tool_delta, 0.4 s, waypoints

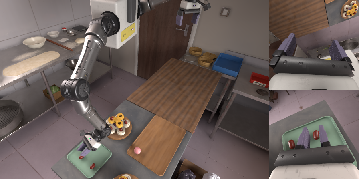R -276 879 487, -67 50 -55, -63 0 78, 28. L 296 278 930, -1 100 -2, -92 -2 -39, 94. Base. Camera 1740, 2 64 77, 100 -3 0

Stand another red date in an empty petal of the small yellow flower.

R474500514500500500498 L500500500 B500500500
